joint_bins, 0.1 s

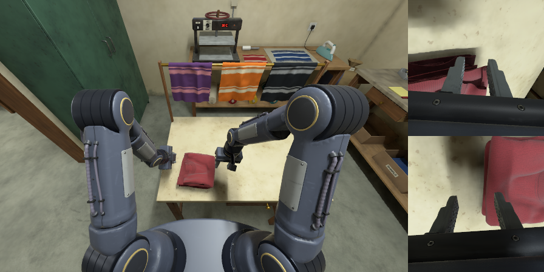R joints -25 39 -16 113 0 31 12, 413 -90 942, 0 17 -98, 0 98 17, 49. L joints -18 47 -28 121 -42 -20 -52, 488 163 892, 49 -21 -85, 87 0 50, 30. Torso joints 591. Base. Head 0 50. Camera 51 0 1600, 64 0 -77, 0 -100 0

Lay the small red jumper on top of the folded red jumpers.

128 128 128 128 128 128 128 113 136 124 136 126 101 136 150 70 128 128 128 128 128 128
